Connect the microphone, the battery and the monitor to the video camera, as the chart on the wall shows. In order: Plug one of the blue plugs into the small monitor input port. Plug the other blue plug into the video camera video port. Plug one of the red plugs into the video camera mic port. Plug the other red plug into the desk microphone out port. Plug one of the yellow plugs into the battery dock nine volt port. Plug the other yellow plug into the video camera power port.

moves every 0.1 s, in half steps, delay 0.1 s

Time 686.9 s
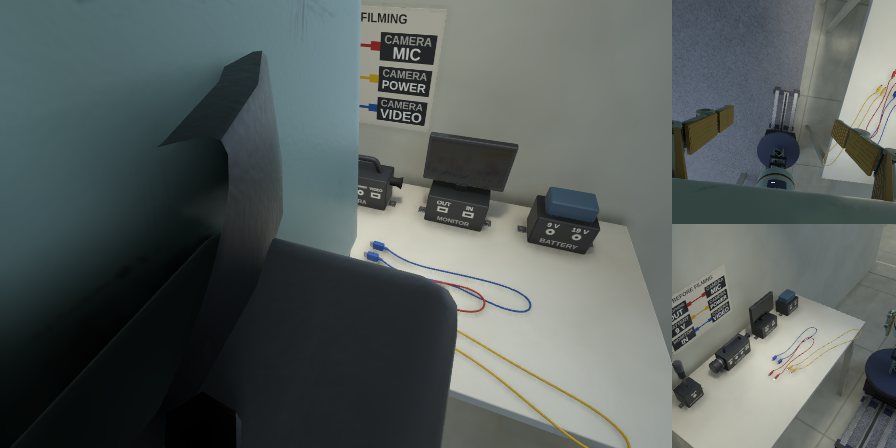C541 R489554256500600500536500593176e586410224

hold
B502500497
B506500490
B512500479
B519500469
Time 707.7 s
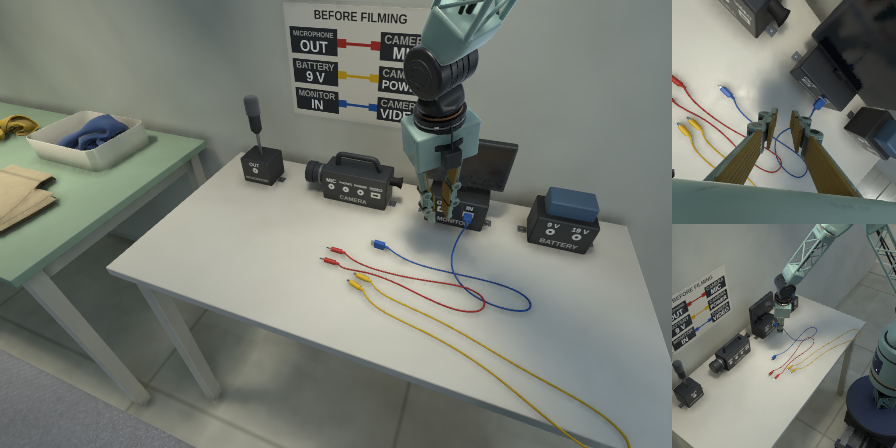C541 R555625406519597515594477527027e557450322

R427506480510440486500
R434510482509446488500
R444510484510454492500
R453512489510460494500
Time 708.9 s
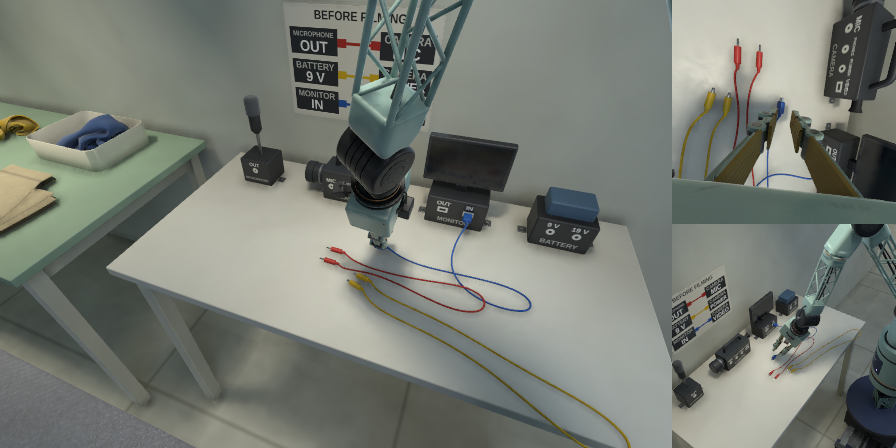C541 R526638401513588546539453579027e536455322

R500510502500500500500
hold
hold
hold
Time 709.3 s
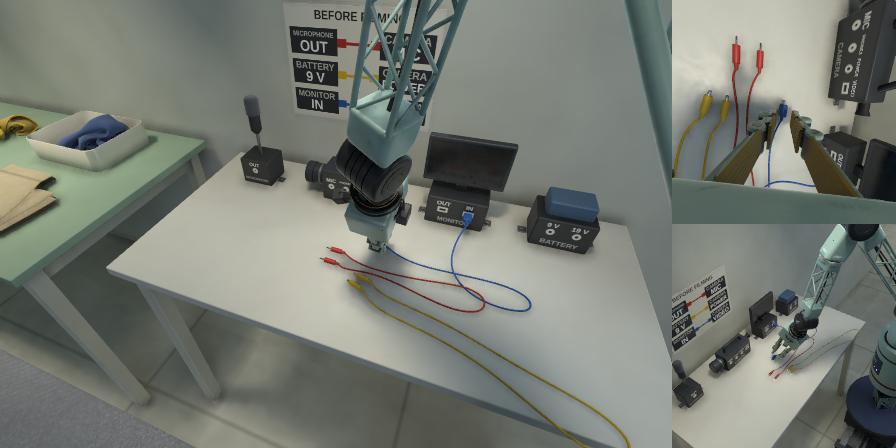C541 R526642402513588545539453579027e534457325

hold
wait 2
R500508502500500500495
R500514502
R500518500
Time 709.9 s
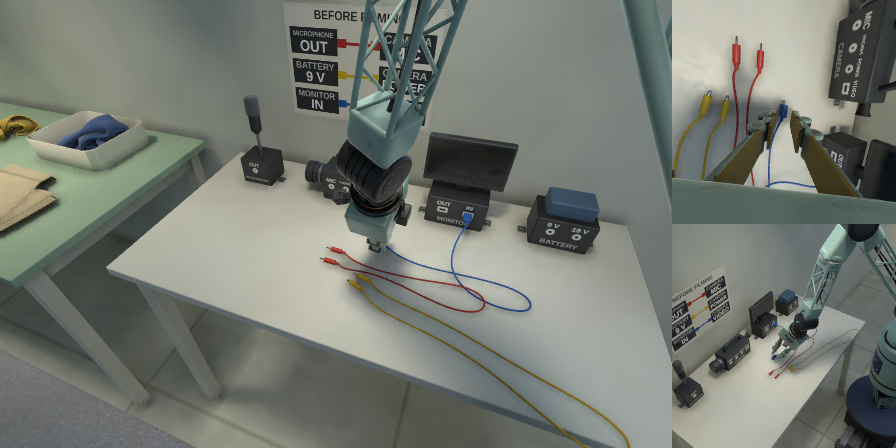C541 R526643402513588545539453579027e534458326

R500516498
R500512500
R500510500
R500506500
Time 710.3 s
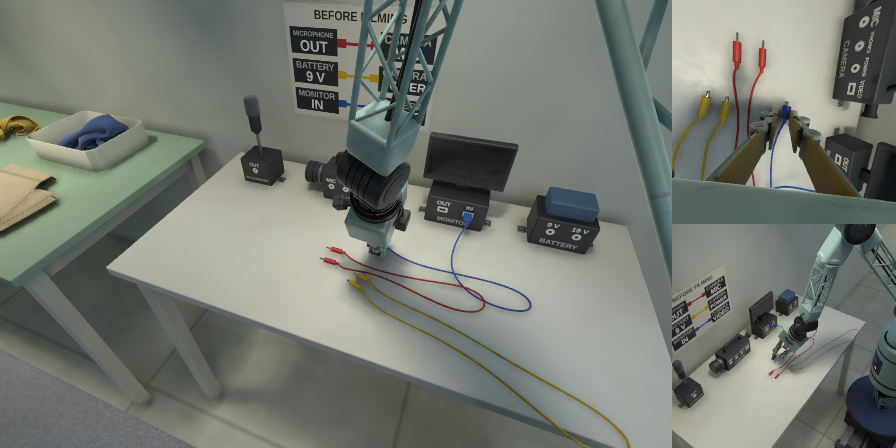C541 R526646402513588546539453579022e533460328

R500506502
R502504507
R505504512
R506506516
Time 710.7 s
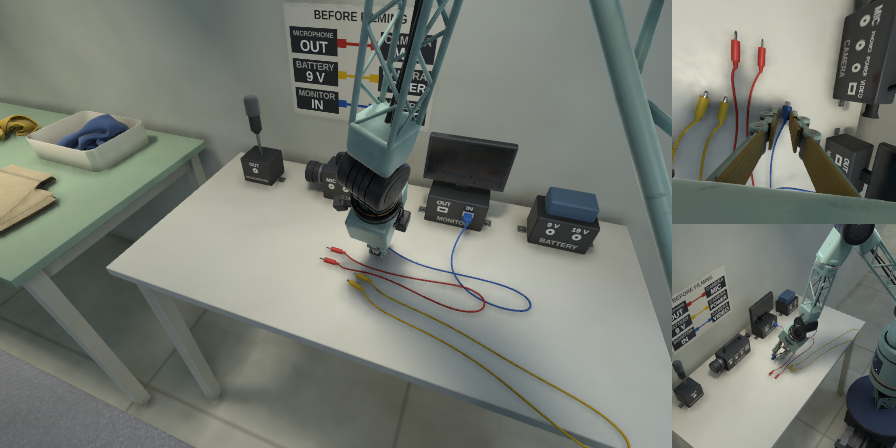C541 R526647403513588546539453579022e532461329

R506508516
R507508512497502503500
R504506507493502504500
R505504503488500505500
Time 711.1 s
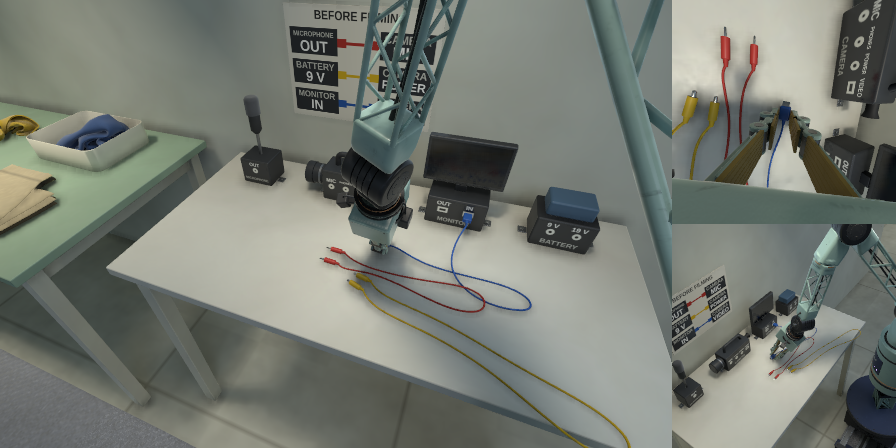C541 R528648406513589544541455579022e534462331

R501502504486498507500
R503502503486500507500
R501502502488500507500
R499502504490500506500
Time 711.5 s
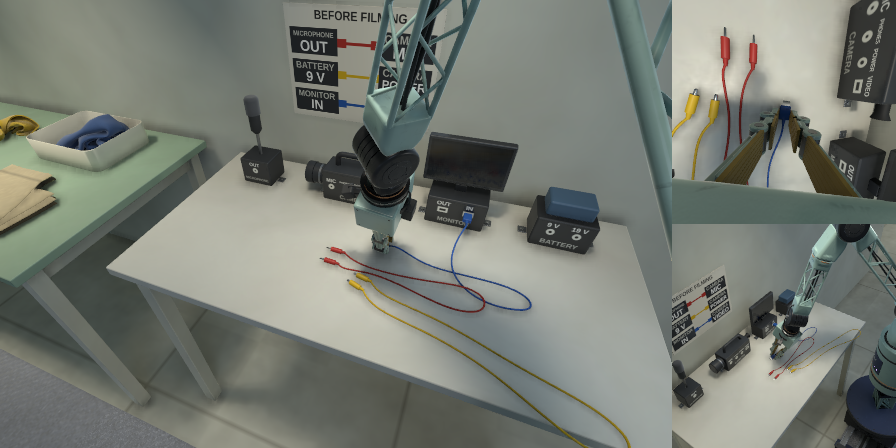C541 R528648406509593535542464583022e538461332

R499500506490500506500
R499500506490500506500
R501502504492500506500
R501502502493498504500
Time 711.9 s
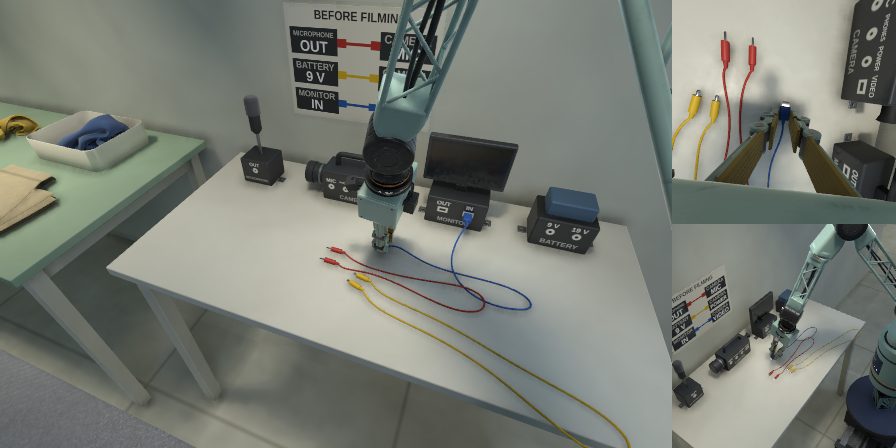C541 R528648407505596528544472586022e542461334

R501500502493500504500
R501502502490500506500
R504502501488500505500
R501502502486500507500
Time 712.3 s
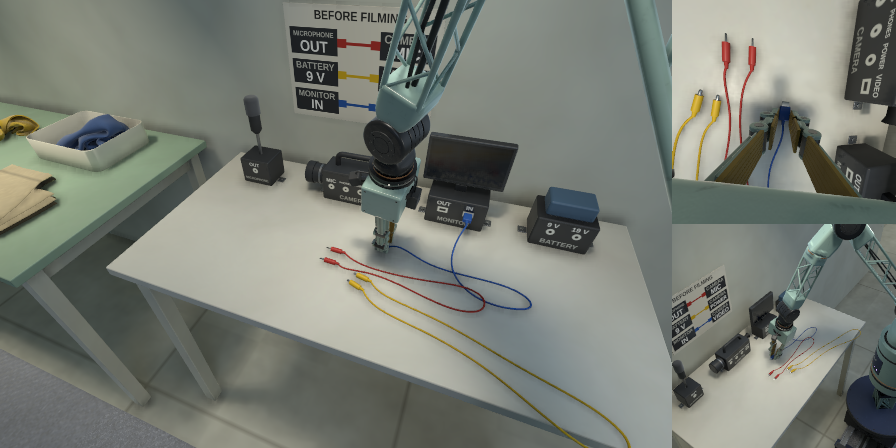C541 R528649407502597522544479587022e544462336

R500504502486500509500
R500504502486500509500
R500504502483498510500
R500504502481498512500
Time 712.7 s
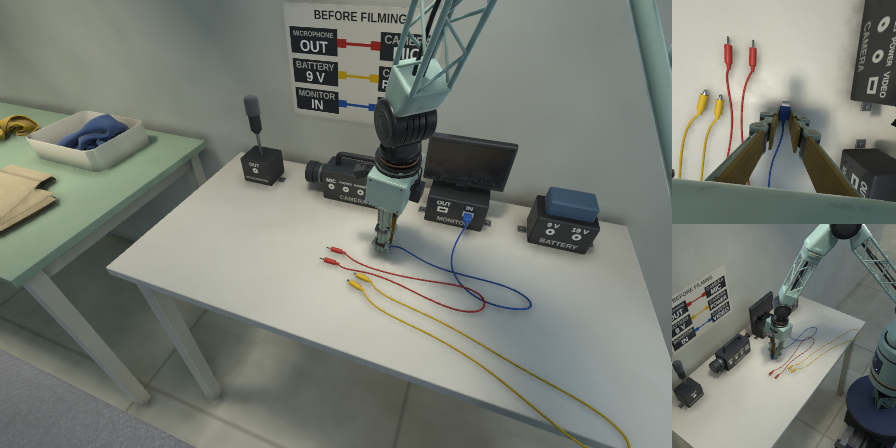C541 R529649408497599512545491589022e548463339

R500502502486500509500
R500502502
hold
hold
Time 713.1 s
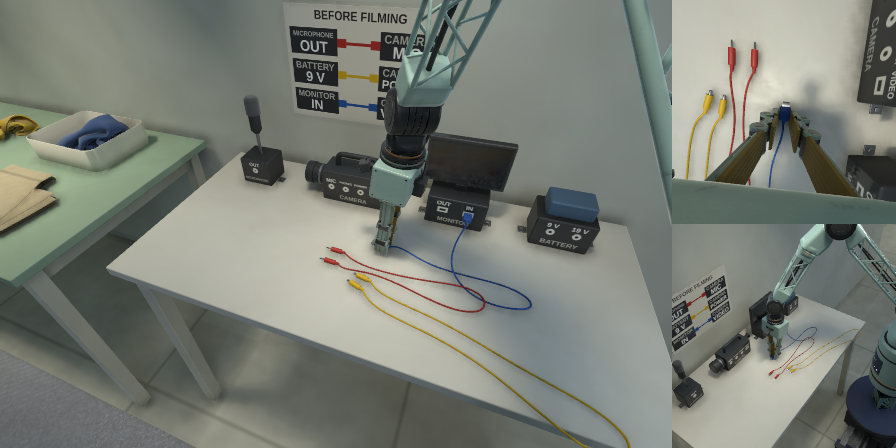C541 R529649408492600504545500589022e551466343

R500500500500500500478
hold
R502500500
hold
hold
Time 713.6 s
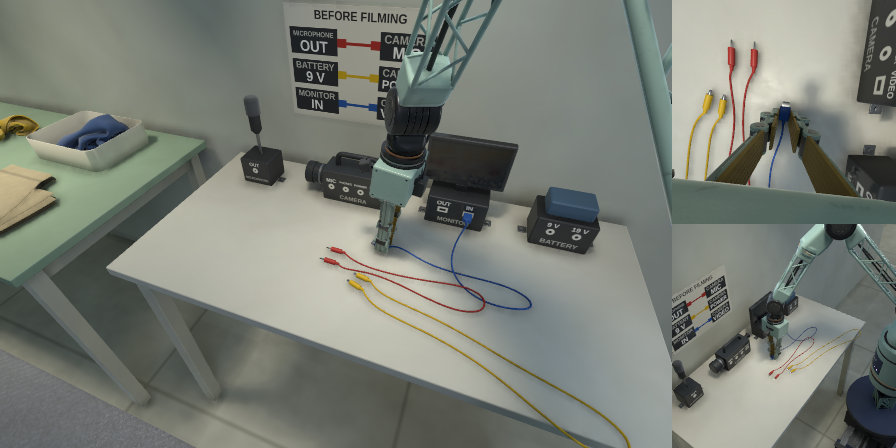C541 R529649408492600504545500589020e551466343

hold
R497470503500502500500
R496442507500508500500
R494432509500530500500
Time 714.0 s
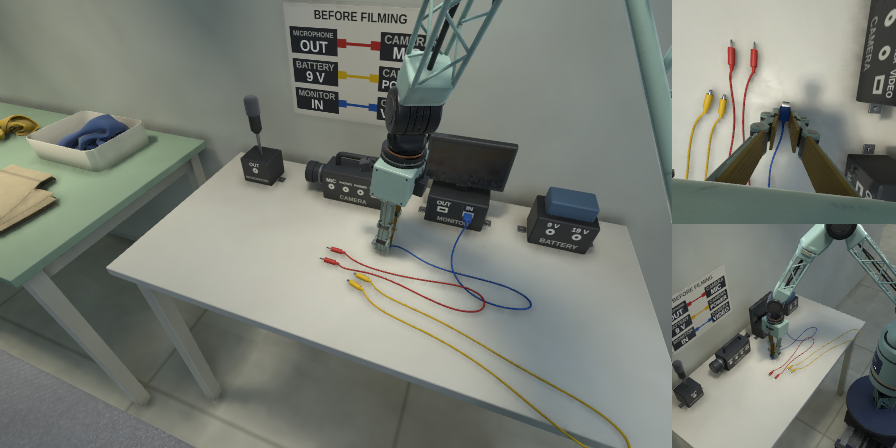C541 R529648408492600504546500589020e552465341

R493446513500556500500
R492454515498568500500
R489460520500568500500
R485468527500566500500
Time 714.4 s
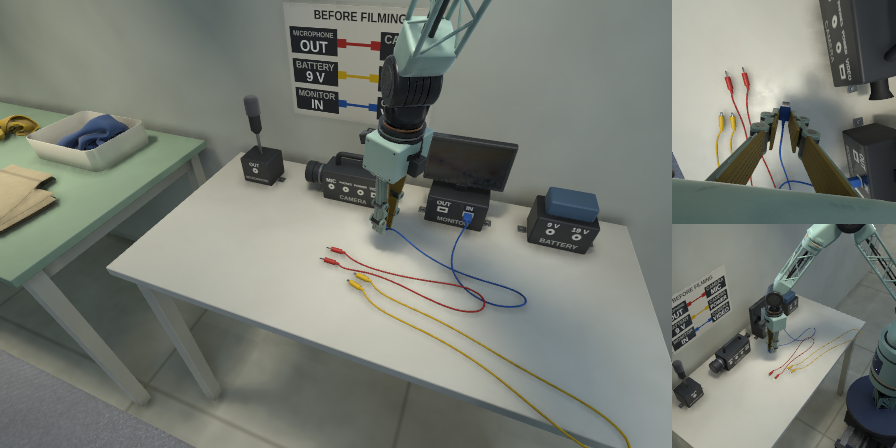C541 R527635411494600507574500568020e552459334

R482474533500566500500
R481482536500566500500
R480490540500568500500
R481498543500570500500
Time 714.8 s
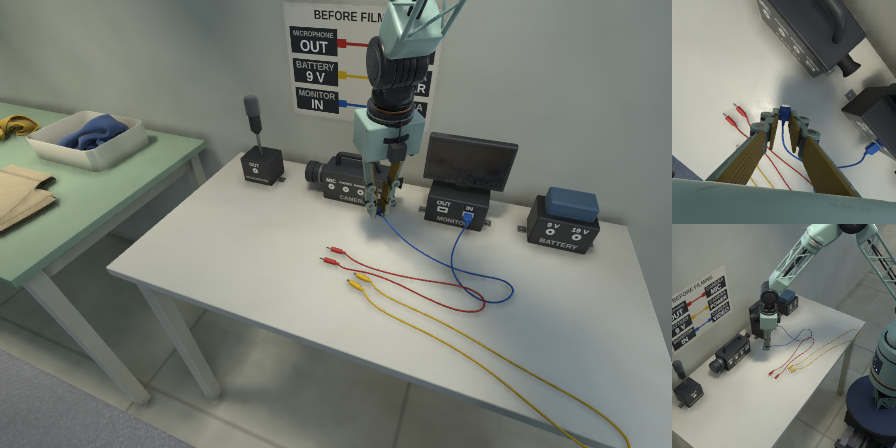C541 R524629417497600508597501524020e550459333

R483504545502568500500
R488516549502558500500
R493528554502546499500
R502538550502528500500
